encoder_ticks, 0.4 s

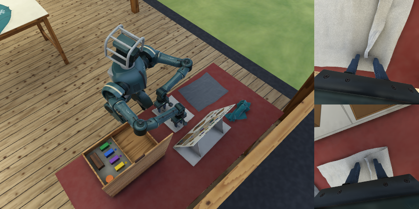R joints 90 24 -97 91 90 -83 -93, 479 -72 16, 1 0 -100, -35 -94 -1, 40. L joints 90 12 -97 116 -94 84 84, 308 -19 17, 0 0 -100, -34 -94 0, 40. Torso joints 288. Base. Camera 803 -847 1485, -31 48 -82, 86 50 -3
3071,2324,946,3082,3067,1106,992,40,3068,2189,945,3364,983,3000,3000,40,288,0,0,2048

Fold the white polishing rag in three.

3067,2290,951,3046,3068,1103,991,40,3069,2224,942,3403,979,2999,3004,40,288,0,0,2048
